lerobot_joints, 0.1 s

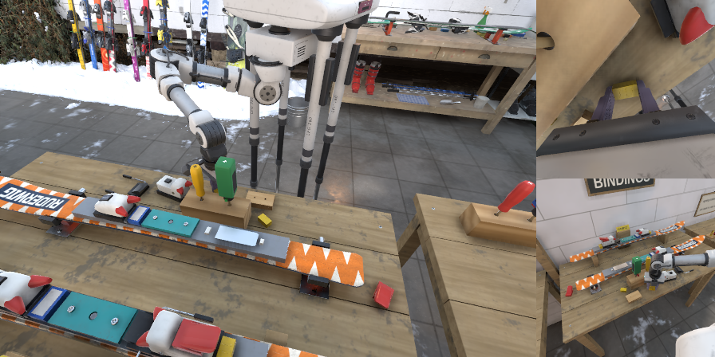R joints 50 105 -95 126 -81 77 85, 620 86 15, 0 1 -100, -18 -98 -1, 39. Torso joints 604. Base. Camera 1003 531 604, -61 -41 -67, -58 82 3
{"j1.pos": 50.1, "j2.pos": 105.0, "j3.pos": -95.3, "j4.pos": 126.2, "j5.pos": -80.9, "j6.pos": 76.6, "j7.pos": 84.6, "grip.pos": 36, "t1.pos": 603.8, "forward.pos": 0.0, "left.pos": 0.0, "turn_left.pos": 0.0}

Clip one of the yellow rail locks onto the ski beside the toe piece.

{"j1.pos": 50.2, "j2.pos": 105.3, "j3.pos": -94.8, "j4.pos": 126.2, "j5.pos": -80.5, "j6.pos": 76.9, "j7.pos": 84.5, "grip.pos": 27, "t1.pos": 603.9, "forward.pos": 0.0, "left.pos": 0.0, "turn_left.pos": 0.0}
